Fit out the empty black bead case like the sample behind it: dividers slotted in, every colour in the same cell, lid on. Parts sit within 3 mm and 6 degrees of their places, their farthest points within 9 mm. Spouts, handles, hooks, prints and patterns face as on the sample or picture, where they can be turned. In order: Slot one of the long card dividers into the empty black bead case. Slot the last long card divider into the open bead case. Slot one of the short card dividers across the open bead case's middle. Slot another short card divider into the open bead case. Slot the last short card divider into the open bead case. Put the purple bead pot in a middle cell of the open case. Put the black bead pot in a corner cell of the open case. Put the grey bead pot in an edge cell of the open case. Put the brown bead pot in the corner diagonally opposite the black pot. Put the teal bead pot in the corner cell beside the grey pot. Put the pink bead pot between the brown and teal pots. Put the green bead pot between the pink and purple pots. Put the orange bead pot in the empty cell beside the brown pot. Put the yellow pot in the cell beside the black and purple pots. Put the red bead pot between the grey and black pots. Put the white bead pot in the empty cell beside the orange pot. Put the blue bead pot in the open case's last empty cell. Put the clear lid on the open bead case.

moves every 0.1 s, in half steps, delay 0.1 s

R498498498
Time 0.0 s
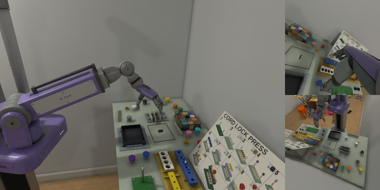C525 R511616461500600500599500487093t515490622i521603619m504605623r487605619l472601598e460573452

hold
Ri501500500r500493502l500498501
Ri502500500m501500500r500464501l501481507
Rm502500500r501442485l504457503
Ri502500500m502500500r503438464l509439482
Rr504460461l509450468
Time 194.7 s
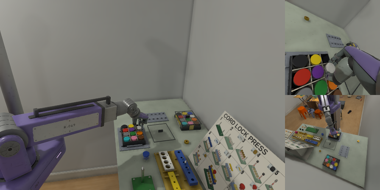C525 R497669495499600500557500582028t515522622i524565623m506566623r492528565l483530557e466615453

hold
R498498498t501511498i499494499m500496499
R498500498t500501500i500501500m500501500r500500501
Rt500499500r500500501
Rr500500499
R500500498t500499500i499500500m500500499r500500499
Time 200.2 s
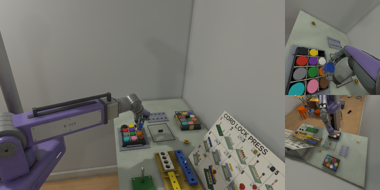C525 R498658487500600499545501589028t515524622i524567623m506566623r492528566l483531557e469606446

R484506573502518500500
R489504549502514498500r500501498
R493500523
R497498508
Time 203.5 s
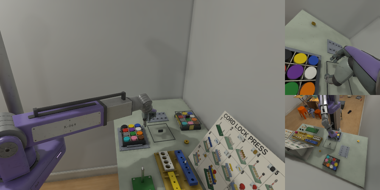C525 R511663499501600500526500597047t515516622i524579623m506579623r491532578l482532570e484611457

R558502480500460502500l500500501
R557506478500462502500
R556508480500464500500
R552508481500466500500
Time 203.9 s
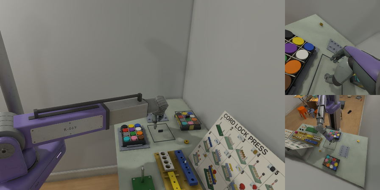C525 R523665495500600500497500600047t515517622i524579623m506579623r491532579l482532570e504612455

R540510486500474500500
R527508489500482500500
R513504493500490500500
hold
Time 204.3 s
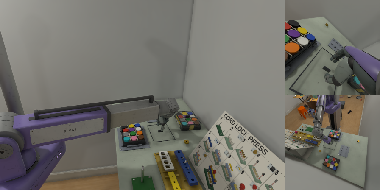C525 R531667493500600500480500598047t515517622i524579623m506579623r491532579l482532571e517614454

hold
hold
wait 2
R496498500
hold
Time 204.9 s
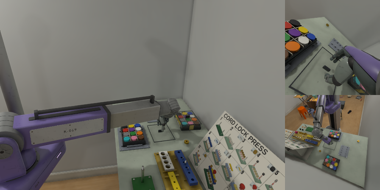C525 R531667493500600500479500598047t515517622i524579623m506579623r491532579l482532571e518614454

hold
hold
R498510498t500502500i500497500m500497500
R498524498t500506500i500493500m500493500
R498530498t500509500i500490500m500490500
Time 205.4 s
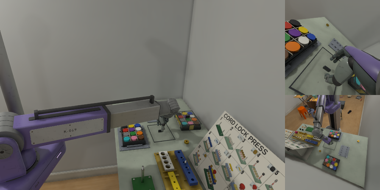C525 R531668493500600500479500598047t515517622i524578623m506578623r491532579l482532571e518615454

R498526498t500509500i500496500m500496500
R498514498t500503500i500497500m500495500
Rt500503500i500497500m500497500
Rt500500499i500501500m500499500
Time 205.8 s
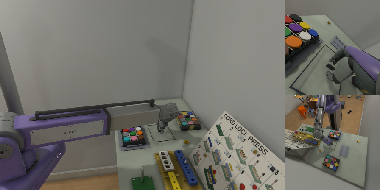C525 R531673493500600500479500598030t515525622i524571623m506571623r491532579l482532571e518620454

R498498500t500507498i500497500m500497499r500499498l501500499
Rt500502500i500499500m500498500r500500499l501500500
Rt500502501i500496500m500496500
R498498498t500501501i500496500m500497501l500500501
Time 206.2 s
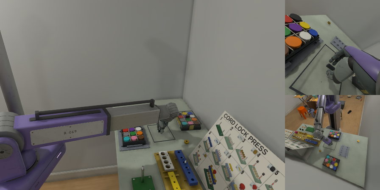C525 R531673493500600500479500598023t515529621i524568623m506567622r491531578l482532570e518620454

Rt500503500i500496500m500496500
Rt500504500i500496500m500496500
Rt500504500i500496500m500495500
Rt500504500i500496499m500495500
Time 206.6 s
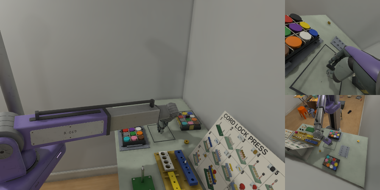C525 R531673493500600500479500598017t515531622i524564623m506563623r491532578l482532570e518620454

Rt500504500i500496499m500495500
Rt500504500m500495500
Rt500504500m500497500
Rt500504500m500501500
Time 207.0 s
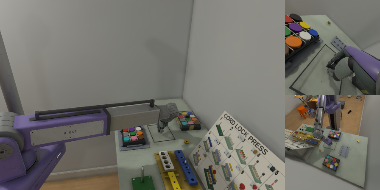C525 R531673493500600500479500598008t515535622i524559622m506557623r491532578l482532570e518620454

Rt500499500i500501501
hold
hold
Ri500498500
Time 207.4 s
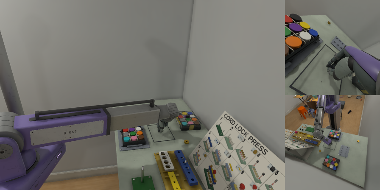C525 R531673493500600500479500598008t516536622i524560622m506558623r491532578l482532570e518620454

Ri500496499
Ri500495499
Ri500496499
Rt500503499i499500500m500498499
Rt501512496i499497499m499494497r500499497l501500498
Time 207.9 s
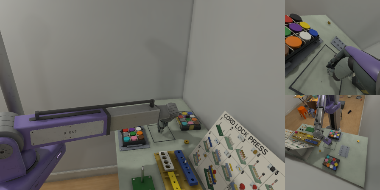C525 R531673493500600500479500598008t515535622i524556622m506558623r491532578l482532570e518620454

Rt502519493i498493498m499491496r500499496l501499496
Rt502519492i498490497m499490496r500499496l502499496
R498494498r500499496l502499496
R494476497t502518492i498490496m500490495r500499496l502500496
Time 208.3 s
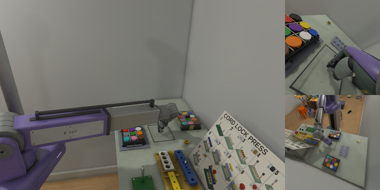C525 R531673493500600500479500598003t515538621i523556622m506556622r492531575l483531567e518620454

R486456497i499490497r500499496l501499496
R470438495r500499496l501499496
R452428493500502500500r500499496l500499496
R435442491
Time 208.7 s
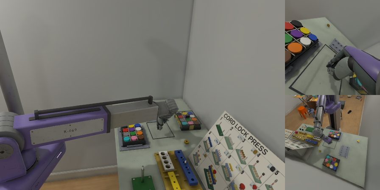C525 R528666492500600500479500598003t515538621i524555621m507556622r492530571l484530562e515613454

R419464487i498492497r500499496
R403484486500502502500r500499496l500501499
R391494484
R389500484500502500500r500500496l501501499
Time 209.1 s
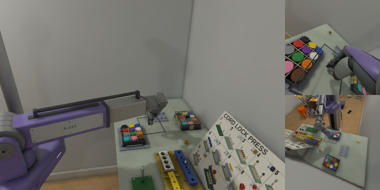C525 R515658491500600500480500598003t515538622i524555621m507556622r492529568l483530559e499606451

R397504485500502500500
R417504487
R443504492
R470502495
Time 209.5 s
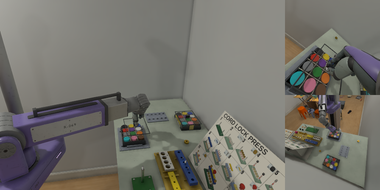C525 R491659488500600500482500598003t515538622i524555621m507556622r492528565l484531557e479607446

hold
R500498498
hold
R498498498500502500500
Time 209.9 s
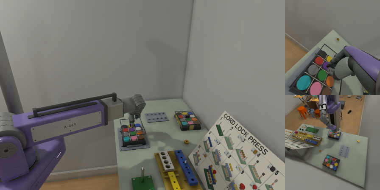C525 R487659487500600500482500598003t515538622i524555621m507556622r492528565l484531557e475607446

R498504500498504498500
R498510500498506498500
R498514500500506498500
R498516500500504498500
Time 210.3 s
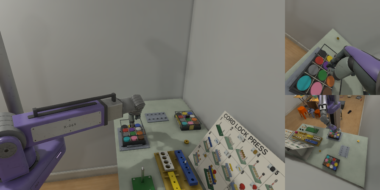C525 R487660487501600499485501599003t515538622i524555621m507556622r492528565l484531557e474608446

R498518500
R498518498
R498516498
R500514498
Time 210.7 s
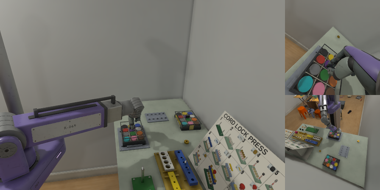C525 R487664487502600499486501599003t515538622i524555621m507556622r492528565l484531557e473611446

R500514498t503519491r500501498
R500516498
R498518500
R498518498
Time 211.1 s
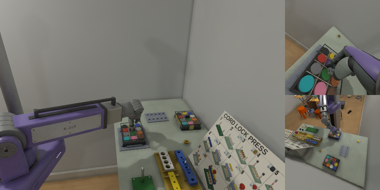C525 R487667487502600499487501599003t515538621i524555621m507555622r492529565l484531557e474613446

R498516498
R498518498
R498520498
hold
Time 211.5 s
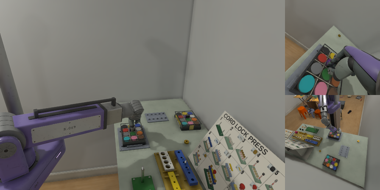C525 R487668487502600499487501599003t515538621i524555621m507556622r493529565l484531557e474614446

R498514498500500500500
R498508498
R498502498
R498498498
hold
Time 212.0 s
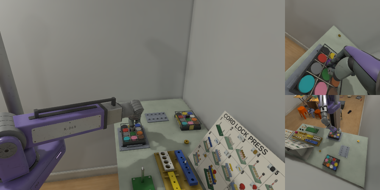C525 R487668488502600499487502599003t515537621i524555621m507555622r493529565l484531557e473614446

hold
R498500498t501510497i499496499m499496499r500500499
Rt500499500i501500500m500500499r499500500l500500501
Ri500501500m500501500r499500500l499500500
R498498498r500500499l501500500
Rt500499500i499501500m500501500r500500499l501500500
Ri500501500m500501500l501500500
R500496498t501495500i500505501m500505500r500500501l500500501
Rt501491500i500512501m500509500r500500503l499500505
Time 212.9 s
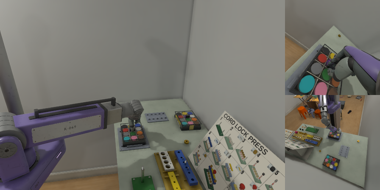C525 R487667488502600499487501599007t515535621i524557622m507558622r492529565l483531556e473614446

R500496498t500489501i500514501m500512501r499501509l500499507
R498492498t500488501i500513501m499513501l499501507
R498478498t500489501i500511500m499512501r499501506l500501504
R496462496r500502505l500502507
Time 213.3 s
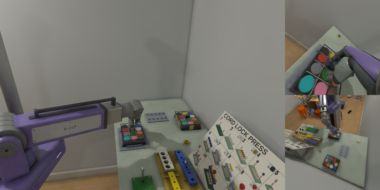C525 R487667487502600499487501599031t515524622i524570623m507570623r492529572l483530563e473613446

R487444487t500497500
R478432476r500501503l500501506
R469428467l500501502
R464432462l500500502
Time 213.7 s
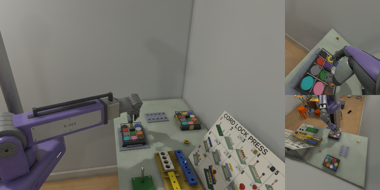C525 R485656485502600499487501599045t515518622i524577623m506577623r492531577l482532569e471604444

R469446469
R478462478l500500501
R489482487
R497492494
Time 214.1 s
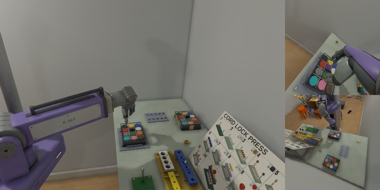C525 R479645479502600499487501599045t515518622i524577623m506578623r492531578l482532570e464595438

hold
hold
hold
hold
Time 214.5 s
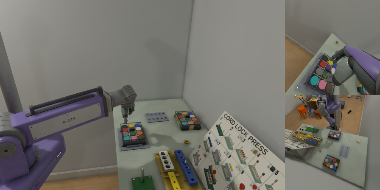C525 R478644478502600499487501599045t515518622i524577623m506578623r492531578l482532570e464595437

hold
R500500498
hold
hold
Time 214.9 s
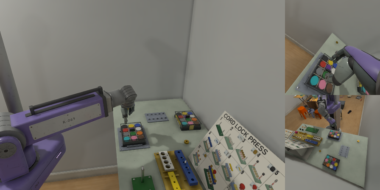C525 R479644478502600499487501599045t515518622i524577623m506578623r492531578l482532570e464595437

hold
hold
hold
hold
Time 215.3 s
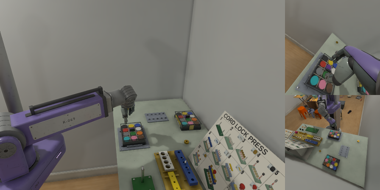C525 R479644478502600499487501599045t515518622i524577623m506578623r492531578l482532570e464595437

done
